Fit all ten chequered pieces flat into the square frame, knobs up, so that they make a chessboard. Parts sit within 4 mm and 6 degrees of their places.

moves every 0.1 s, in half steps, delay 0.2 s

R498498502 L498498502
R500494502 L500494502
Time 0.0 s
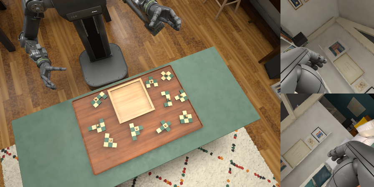C570 R411686338595494469468484407080t513490603i518589604m503590605r489590602l476588586e334732421 L528629366494483402401511504080t513510603i518411604m503410605r489410602l476412586e528708434

R500484502e502486498 L500484502e500486500
R500468502e502468500 L500468502e500470502
R498452502e500452500 L499450504e500452500
R498438502e499446494 L499436504e499442494
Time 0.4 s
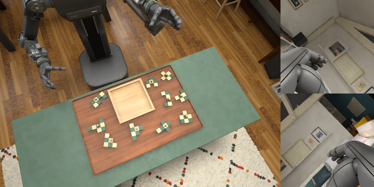C570 R411684338595494469468484407080t513490603i518589604m503590605r489590602l476588586e334730420 L528627366494483402401511504080t513510603i518411604m503410605r489410602l476412586e528706433

R498436502e501444492 L499434504e501440492
R500440502e501446494 L498440502e499444496
R500442502e501446496 L498444502e500446498
R500444502e500446498 L498446502e500448500
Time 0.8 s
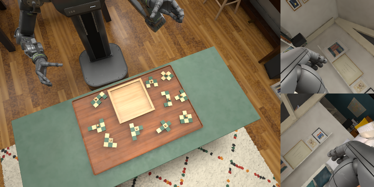C570 R411674338595494469468484407080t513490603i518589604m503590605r489590602l476588586e334720419 L528616366494483402401511504080t513510603i518411604m503410605r489410602l476412586e528695432

R498444502e500446500 L498446502e500448500
R498448502e500446502 L500448502e500448502
R498446502e500446500 L500446502e500448502
R498448502e500448502 L500448502e500450502
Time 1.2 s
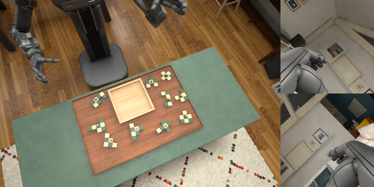C570 R411664338595494469468484407080t513490603i518589604m503590605r489590602l476588586e334711419 L528607366494483402401511504080t513510603i518411604m503410605r489410602l476412586e528686433

R500456502e501450506 L499456504e499456506
R500472502e501464508 L499472504e497472509
hold
hold
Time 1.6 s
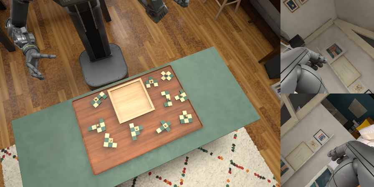C570 R411657338595494469468484407080t513490603i518589604m503590605r489590602l476588586e334704420 L528600366494483402401511504080t513510603i518411604m503410605r489410602l476412586e528680433

hold
R498498502
B503502501
B512508502
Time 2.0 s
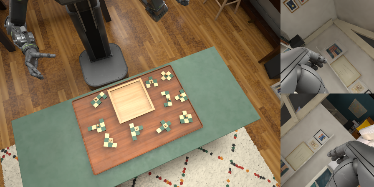C570 R411657338595494469468484407080t513490603i518589604m503590605r489590602l476588586e334702421 L528599366494483402401511504080t513510603i518411604m503410605r489410602l476412586e528678434

B523515503
B534522505
B542528507
B548532508
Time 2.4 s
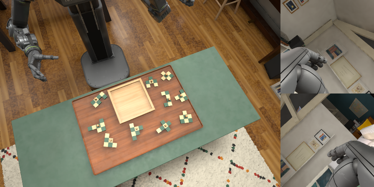C570 R417656334595494470469483406080t513490603i518589604m503590605r489590602l476588586e339702417 L533598364495483402401511503080t513510603i518411604m503410605r489410602l476412586e533678431

B550534508
B550534508
B547531507
B541527506
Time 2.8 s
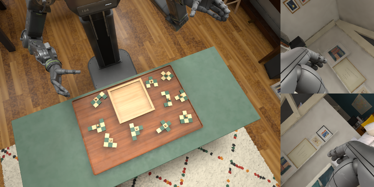C570 R443657317596495472471484406080t513490603i518589604m503590605r489590602l476588586e360702400 L559600350497483401401511501080t513510603i518411604m503410605r489410602l476412586e553678419

B533522505
B523516504
B511508502
hold
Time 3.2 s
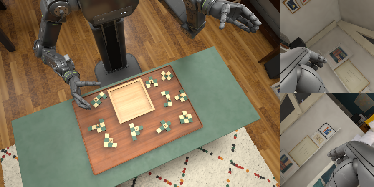C570 R463657306596495474473484405080t513490603i518589604m503590605r489590602l476588586e378702387 L578600340499483401401510499080t513510603i518411604m503410605r489410602l476412586e572678409

hold
hold
L503502495
hold
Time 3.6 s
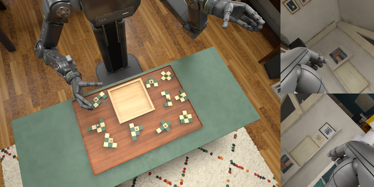C570 R463656306596494474473483405080t513490603i518589604m503590605r489590602l476588586e381702385 L577598341499483402401511499080t513510603i518411604m503410605r489410602l476412586e575678407

hold
hold
hold
hold
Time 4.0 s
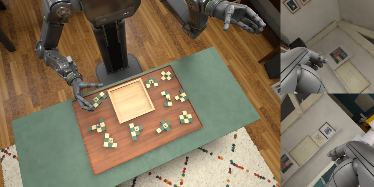C570 R464657305596494474473484405080t513490603i518589604m503590605r489590602l476588586e382702384 L579599340499483401401511499080t513510603i518411604m503410605r489410602l476412586e575678407

hold
hold
hold
hold
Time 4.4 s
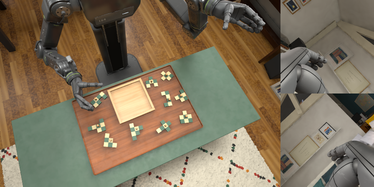C570 R463657306596494474473484405080t513490603i518589604m503590605r489590602l476588586e382702384 L579599340499483401401511499080t513510603i518411604m503410605r489410602l476412586e575678407

hold
Li501500500r500509501l500502501
Lm501500500r500536495l502520506
Li502500500m502500500r502553473l505545497
Lr502542456l506551473
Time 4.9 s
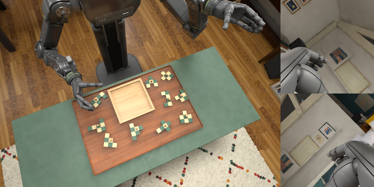C570 R463657306596494474473484405080t513490603i518589604m503590605r489590602l476588586e382702384 L578599340499483401401511499080t513510603i518411604m503410605r489417603l477414587e575678407

Lr502518462l503530461
Ll501509472
Ll500500487
Lr500500498
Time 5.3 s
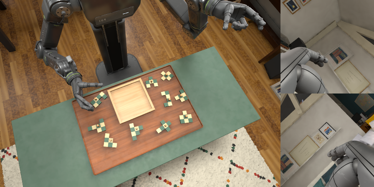C570 R463657306596494474473484405080t513490603i518589604m503590605r489590602l476588586e382702384 L579599340499483401401511499080t513511603i520411604m505410605r491467559l482468558e575678407

Ll500499498
Ri501500500r500491501l500498501 Ll500500499
Rm501500500r500464495l502480506 Ll501500499
Ri502500500m502500500r502447472l505455497
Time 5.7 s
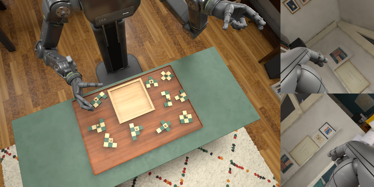C570 R463657306596494474473484405080t513490603i518589604m503590605r489590602l476588586e382702384 L579599340499483401401511499080t513511603i520411604m505410605r491467556l482467551e575678407

Rr502458456l506449473
Rr502482464l503470461
Rl501491472
Rl500500487
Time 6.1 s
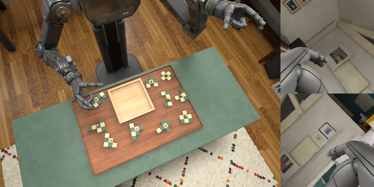C570 R463657306596494474473484405080t513490603i520589604m505590605r491533563l482532564e382702384 L579599340499483401401511499080t513511603i520411604m505410605r491467556l482468550e575678407

Ri500499500r500501496l501500495 Li500501500
R510510510t500506501i500491501m500494500 L500514498505504495500t500494501i500509501m500506500
R525526526t500511501i500486501m500488500 L500540490512510490500t500489501i500514501m500512500
R544548543t500512501i500487500m500488500 L501566482520518484500t500488501i500513500m500512500
